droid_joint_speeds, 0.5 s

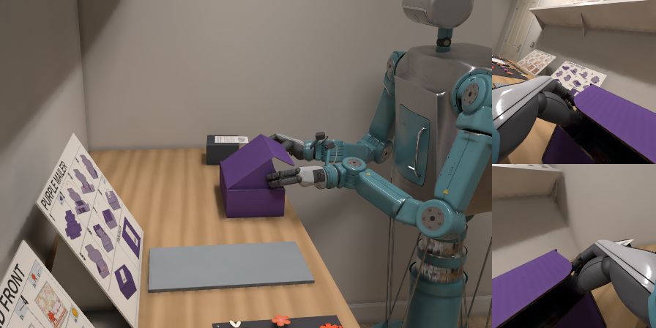R joints 11 20 -36 116 -60 -58 138, 541 -162 106, 90 36 -25, 42 -86 29, 0, tips 16 37 124, 22 55 126, 4 50 125. L joints 26 13 -57 106 -62 -74 142, 544 62 104, 89 -37 -26, -44 -85 -29, 0, tips 17 -40 125, 23 -58 127, 4 -51 124. Torso joints 275. Base. Camera 826 1451 627, -14 -94 -32, -99 14 2

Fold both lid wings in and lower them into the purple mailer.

[0.00, 0.00, 0.00, 0.01, 0.00, 0.00, 0.00, 0.91, 0.005, -0.025, 0.004, 0.002, 0.024, 0.003, 0.000, 0.016, 0.001, 0.00, 0.00, 0.00, 0.00, 0.00, 0.00, 0.00, 1.00, 0.000, 0.000, 0.000, 0.000, 0.000, 0.000, 0.000, 0.000, 0.000, 0.000, 0.000, 0.000, 0.000]
